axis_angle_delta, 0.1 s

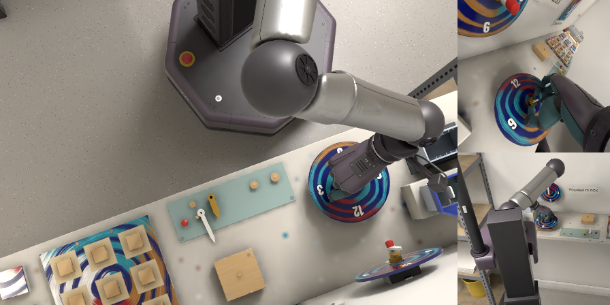R 477 -166 54, 0 0 -100, -2 -100 0, 15, tips 17 25 106, 18 68 107, 7 44 67, -10 42 58, -22 41 53. Base. Camera 411 -420 1320, -10 8 -99, 61 79 1

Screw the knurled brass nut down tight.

position: 0.1 -0.1 0.1; rotation: 0.00 -0.01 1.00 35.0; gripper: 1.5; thumb: 0.0 0.0 0.0; index: 0.0 -0.1 0.0; middle: 0.0 0.0 0.6; ring: 0.0 -0.2 0.6; little: 0.1 -0.2 0.4
base: 0.0 0.0 0.0
